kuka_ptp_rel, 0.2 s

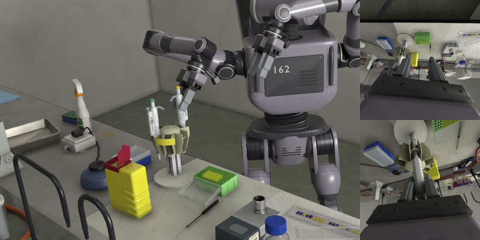R joints -23 118 42 117 -98 94 -86, 427 -424 262, 39 -48 -79, 80 60 3, 27. L joints 146 -4 -104 81 -47 56 -156, 371 -158 336, 33 -44 -83, 83 56 3, 44. Torso joints 391. Camera 2086 -325 912, -92 -6 -39, -2 99 -10

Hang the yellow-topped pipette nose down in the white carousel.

R: PTP_REL {A1 -0.22, A2 -0.12, A3 -0.27, A4 0.32, A5 -0.32, A6 -0.29, A7 0.36}
R: GRIP(17.6)
